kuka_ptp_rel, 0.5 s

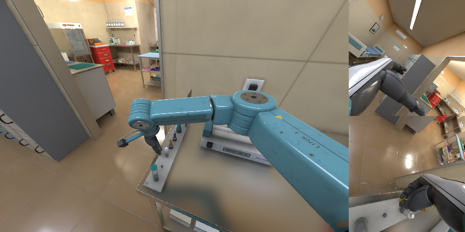R joints 100 6 -94 88 70 -92 66, 486 -1 44, -28 -31 -91, 93 16 -34, 3, tips 16 37 125, 24 55 126, 6 57 126. L joints 37 140 26 135 -113 81 -7, 393 340 551, 100 1 -3, 1 -99 -16, 96, tips 15 12 123, 21 -106 124, 4 -106 125. Torso joints 260. Base. Head -10 36. Camera 173 -15 450, 79 -14 -59, -17 -99 0

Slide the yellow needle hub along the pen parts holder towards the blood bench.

R: PTP_REL {A1 -0.13, A2 0.28, A3 0.21, A4 3.09, A5 0.00, A6 -1.14, A7 2.59}
R: GRIP(0.0)
